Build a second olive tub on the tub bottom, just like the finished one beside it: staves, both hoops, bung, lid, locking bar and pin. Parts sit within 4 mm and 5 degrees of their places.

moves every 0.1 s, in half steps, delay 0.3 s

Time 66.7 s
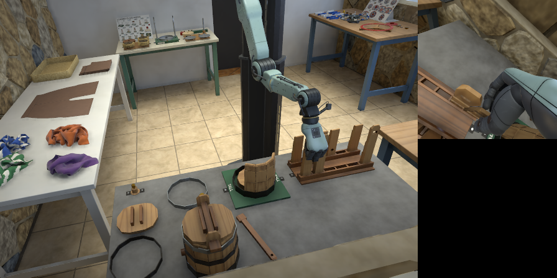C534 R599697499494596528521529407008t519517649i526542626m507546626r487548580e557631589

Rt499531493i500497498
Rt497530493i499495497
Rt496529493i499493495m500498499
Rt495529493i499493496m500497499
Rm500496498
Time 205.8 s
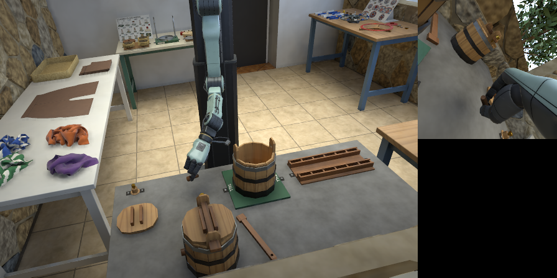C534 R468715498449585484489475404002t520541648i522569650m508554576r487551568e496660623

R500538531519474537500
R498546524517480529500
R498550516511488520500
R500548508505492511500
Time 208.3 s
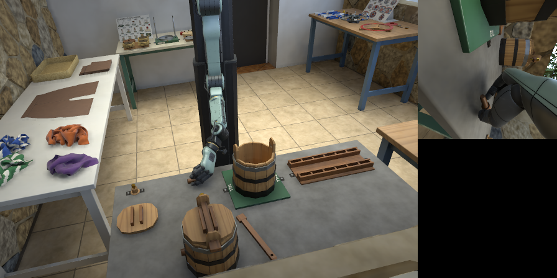C534 R466732509423562482522500403018t519530648i520583650m508552585r487549576e496660627

Rm500500503
hold
hold
R497498500503500492500t501497500i500502499
R494494500504500485500
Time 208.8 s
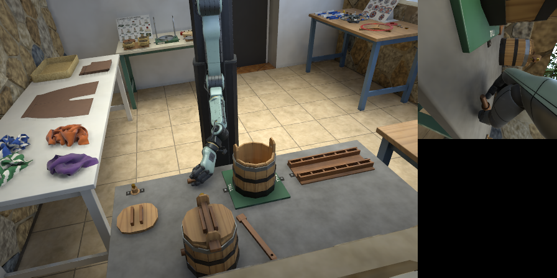C534 R466732509423562482522500403019t519530648i520583650m508552589r487548579e496660627

R493492498505500479500t500497500i500502500
R492492497506500475500
R492490497506500472500
R492490497506502472500
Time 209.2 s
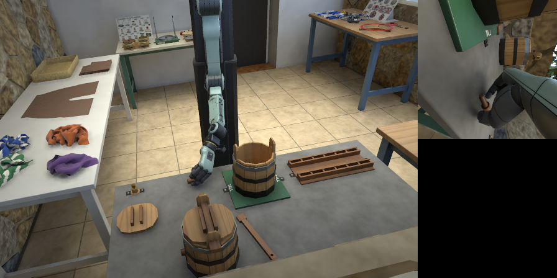C534 R465731509432572485522500403023t520527648i520585650m508552589r487548579e496660628

R490492498506502472500
R490492498508500470500
R490494498508500470500
R489494497506500466500
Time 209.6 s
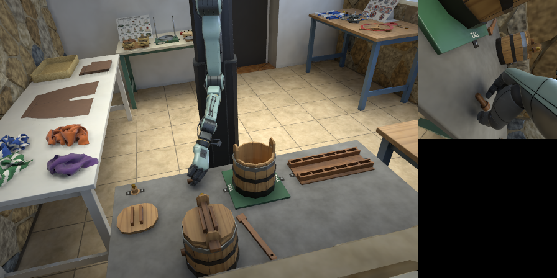C534 R464730509449585489522500402023t519526648i520585650m508552589r487548579e496660626

R486494494509500461500
R485496496511500456500
R482498495512500449500
R480498494514500442500
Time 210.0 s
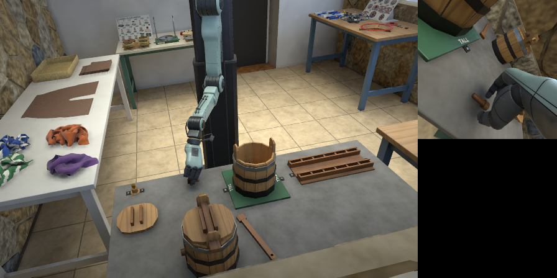C534 R462729508475597494522500403023t519526648i520585650m508552589r487548579e494660621

R480496494514500442500
R482498495514502448500
R486500497510502462500
R490500498507500476500
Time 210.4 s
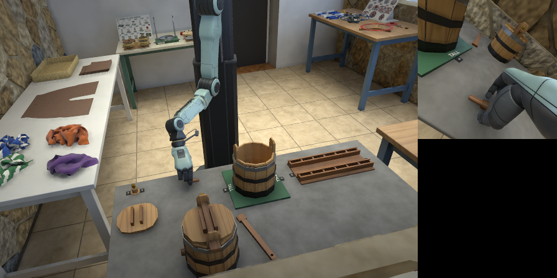C534 R460729507516599503523500403023t519526648i520585650m508552589r487548579e485657607

R496500499503500486500
R500500500502500493500
hold
hold
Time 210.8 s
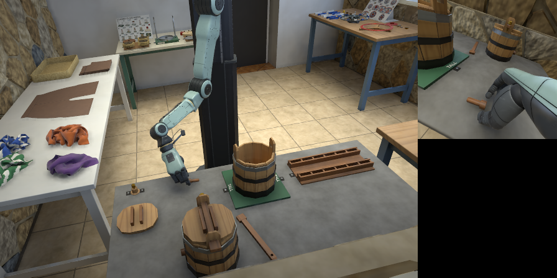C534 R459729507533594507522500403023t519526648i520585650m508552589r487548579e477654599

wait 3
R500502500500498500500
R501504499
R501508499500496500500
R501512499
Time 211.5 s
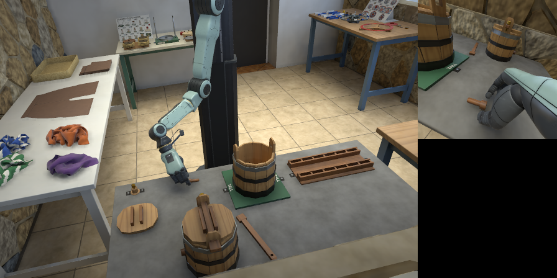C534 R459729507533594508523500403023t519526648i520585650m508552589r487548579e476654598

R500510497500498500500
R501506499500498500500
hold
hold
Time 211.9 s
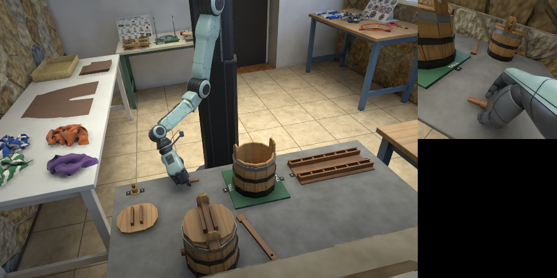C534 R459731507533594509525500403023t519526648i520585650m508552589r487548579e475653597

hold
Rt500504500i500497500
Rt500505500i500495500
Rt500505500i500495500
Rt500504500i500495500
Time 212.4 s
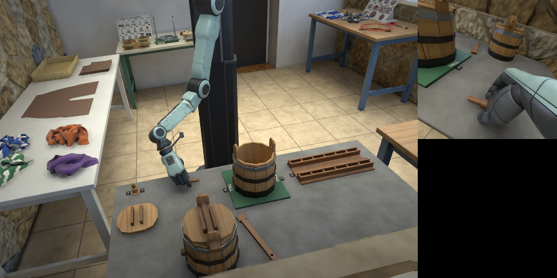C534 R459731507533594509526500403022t519527648i520585650m508552589r487548579e475653596

Rt500504500i501495500
Ri501495500
Rt500504500i501495500
Rt500504500i500495500
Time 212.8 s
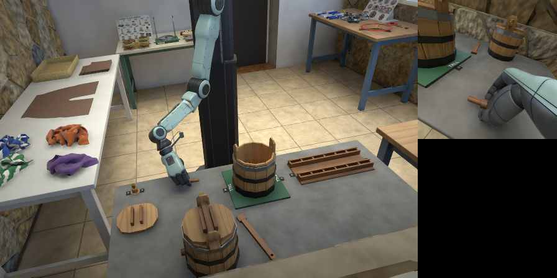C534 R459731507533594509526500403013t520533649i520579650m508552589r487548579e475653597

Rt500499500i500499500
Rt500505499i501493498m500500499r500500499
Rt501512497i502487496m500500496r500500496
Rt502518495i503483494
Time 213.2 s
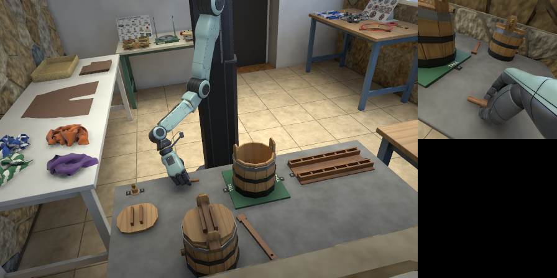C534 R459731507533594509526500403010t520535649i521575651m508552589r487548579e475653597

Rm500500496r500500496
Rt502518495i503483495m500500496r500500497
Rm500500496r500500497
Rm500500496r500501497
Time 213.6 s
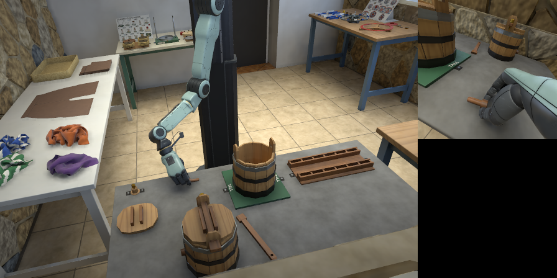C534 R459731507533594509526500403008t520536648i522573650m508552585r487548575e475653597

hold
R500496500m500500496r500501497
R500488500
R500476500m500501497r500501497
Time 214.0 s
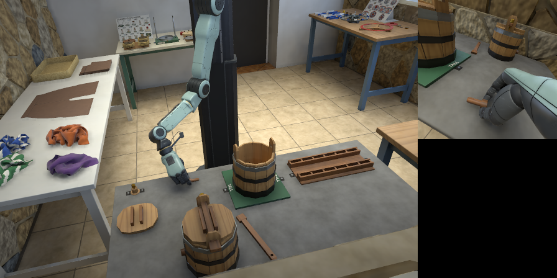C534 R459731507533594509526500403007t519536649i522573650m508553580r487549571e475653597

R503460500501502501500
R513450496501510504500
R526448495500520506500t503518495m500501499r500501499
R538456496501532507500
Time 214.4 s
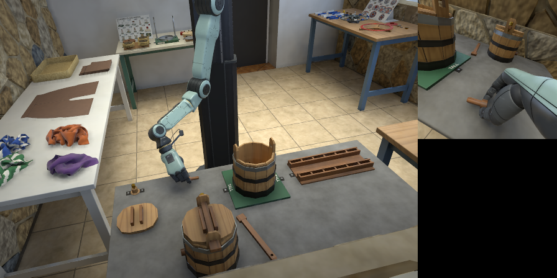C534 R460726507533594509525501403008t519536649i522573650m508553577r487550568e476654598

R548466498503540511500
R552476499501544513500
R548484504500544514500
R544490508500540514500
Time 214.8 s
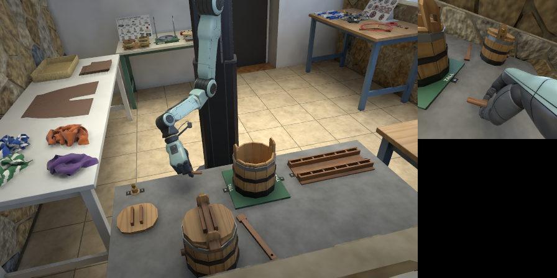C534 R469715505526596502497503400008t520536649i522573650m508554576r487551567e487658609

R542492509498538513500
R541494513496536513500
R539496515496534513500
R538496516496534513500
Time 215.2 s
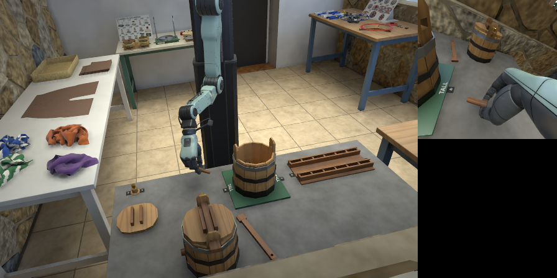C534 R478713507515599495466500406008t520536649i522573650m508554576r487551567e495660622

R538498519496534513500
R538498522496534513500
R541498525493534513500
R543500530491534511500
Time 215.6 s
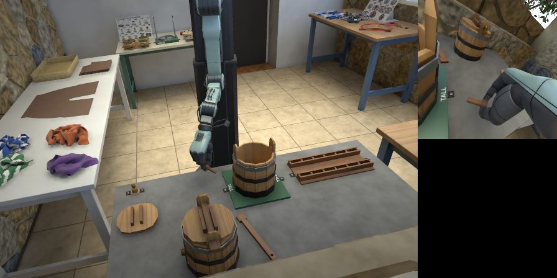C534 R485712510505599489446493416008t520536649i522573650m508554576r487551567e496660630

R546502533491536511500
R549502539489536511500t504518495i501483494
R555504545484534507500
R557508550482532504500
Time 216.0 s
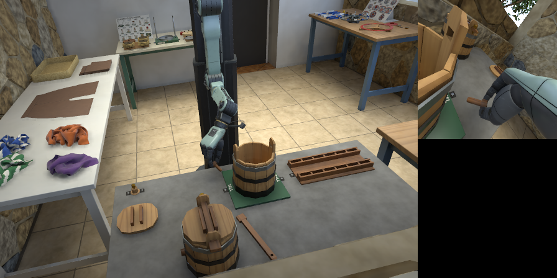C534 R494712517491598483427482435008t520536649i522573650m508554576r487551567e495660632

R564510555480528500500
R570512558477522494500
R576516555475518488500
R581524546475514483500
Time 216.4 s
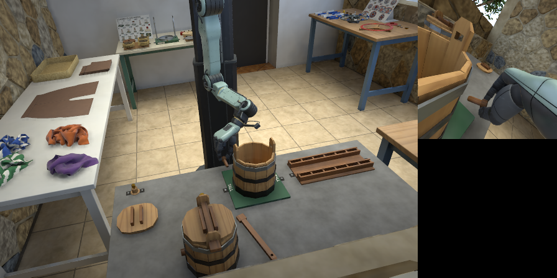C534 R507712527482594470414470458008t521536649i521573650m508554576r487551567e493660631

R576524535478510483500
R555520519487508487500
R531514506496508493500
R514508500
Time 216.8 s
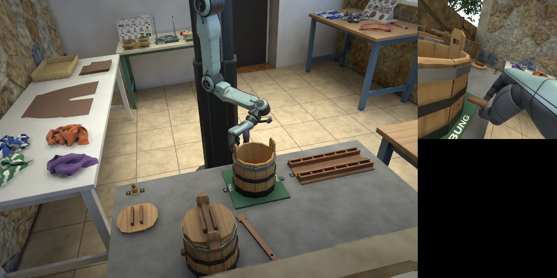C534 R524716537486587452408471474008t521536649i521573650m508554576r487551567e494660629

R506504500501500496500
R501502501t501518495
hold
hold
